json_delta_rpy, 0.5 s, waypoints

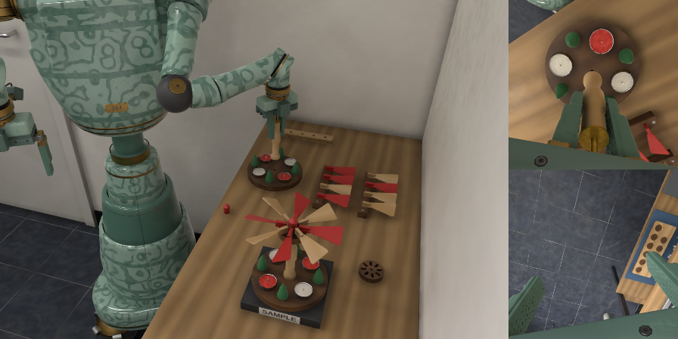R 469 -180 1100, 0 0 -100, 0 100 0, 110. L 197 432 947, 1 0 -100, -30 95 0, 23. Base. Camera 1282 119 1631, -79 18 -59, 22 97 0

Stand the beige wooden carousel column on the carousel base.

{"right": {"position": {"x": -0.1, "y": 0.3, "z": 0.1}}, "left": {"position": {"x": 1.2, "y": -3.4, "z": -26.0}, "rotation": {"roll": 0.0, "pitch": -0.2, "yaw": 10.9}, "grip": 0.12}}
